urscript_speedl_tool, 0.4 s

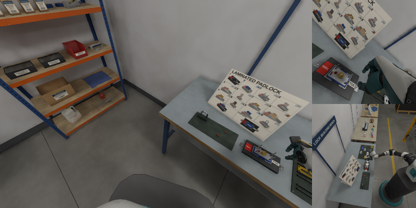R 646 582 213, 0 100 0, 65 0 76, 17, tips 14 25 125, 15 69 126, 7 43 74, -10 40 66, -22 39 60. Base. Camera 691, 0 73 69, 100 0 0

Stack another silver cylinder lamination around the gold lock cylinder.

speedl(in_tool([0.002, 0.001, 0.000, 0.00, 0.00, 0.00]), a=5)
rq_move(210)
set_thumb([0.000, 0.000, 0.000])
set_index([0.000, 0.000, 0.000])
set_middle([0.000, 0.000, 0.000])
set_ring([0.000, 0.000, 0.000])
set_little([0.000, 0.000, 0.000])
set_base([-0.065, -0.136, 0.072])
